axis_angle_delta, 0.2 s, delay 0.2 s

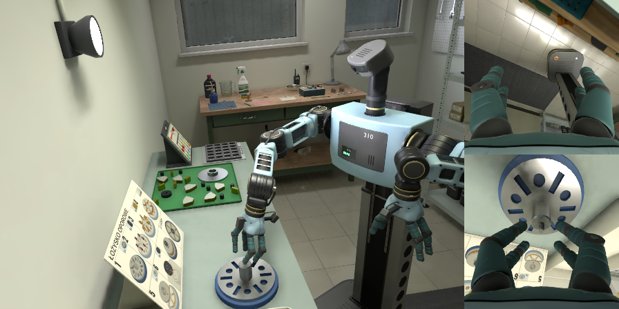R 629 10 119, 29 -2 -96, 5 100 0, 41, tips 19 -29 131, 19 29 131, -19 29 131, -19 -29 131. L 330 301 207, 0 0 -100, 0 -100 0, 112, tips 19 66 131, 19 -66 131, -19 -66 131, -19 66 131. Base. Camera 1033 679 783, -46 -79 -40, -84 53 -8

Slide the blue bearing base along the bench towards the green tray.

right position: 0.2 -0.2 -1.7; gripper: 4.2; thumb: 0.0 0.0 -0.1; index: 0.0 0.0 0.0; middle: 0.0 0.1 0.0; ring: 0.0 0.0 0.0
left position: 0.0 0.0 0.0
base: 0.0 0.0 0.0
